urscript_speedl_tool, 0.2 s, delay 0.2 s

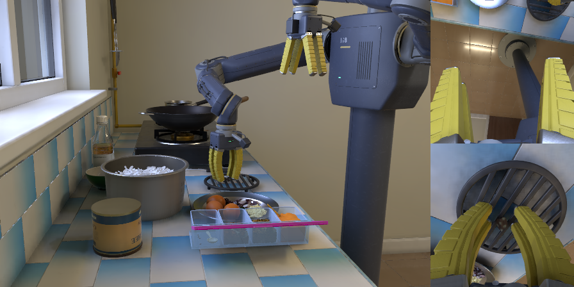R 37 373 1283, 0 100 0, 86 0 52, 32. L 238 36 1142, 0 100 0, -39 0 92, 110. Camera 397, 0 20 98, 100 -1 0

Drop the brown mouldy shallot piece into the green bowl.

speedl(in_tool([0.000, 0.000, 0.000, 0.00, 0.00, 0.00]), a=5) # right
rq_move(190) # right
speedl(in_tool([0.000, 0.000, 0.000, 0.00, 0.00, 0.00]), a=5) # left
rq_move(0) # left
